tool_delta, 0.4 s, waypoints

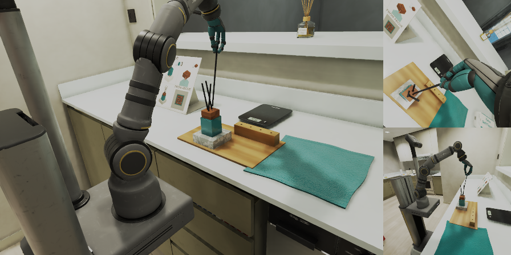R 71 149 963, -12 99 -12, 64 17 75, 0, tips 13 35 105, 18 44 105, 3 46 105. Base. Camera 1416, -4 42 91, 100 9 0

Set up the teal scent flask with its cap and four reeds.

R504500558501501500500t500500500i500499500m500499500 B500500500
